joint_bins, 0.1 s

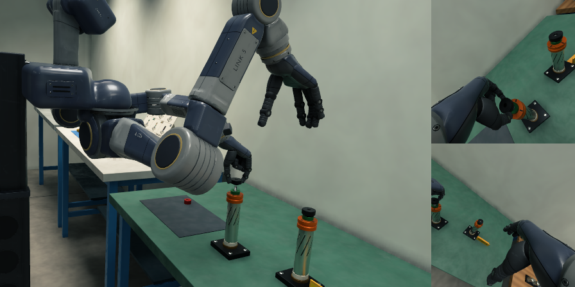R joints 80 95 -28 84 85 -116 3, 374 -460 462, 0 0 -100, 100 0 0, 96, tips 15 -12 123, 21 106 124, 4 106 125, -13 107 122, -28 104 102. L joints -6 97 -90 77 61 -82 76, 504 -137 233, 0 0 -100, -99 17 0, 17, tips 15 -24 124, 15 -68 125, 7 -44 63, -10 -42 56, -22 -42 51. Torso joints 578. Base. Camera -160 -1034 549, 53 83 -19, 85 -53 8

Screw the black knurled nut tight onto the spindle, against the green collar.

128 128 128 128 128 128 128 255 128 128 128 128 128 128 128 128 128 128 128 128 128 128 128 128 128 128 128 128 128 128 5 128 128 128 128 128 128 128 128 128 128 128 128 128 128 128 128 128 128 128
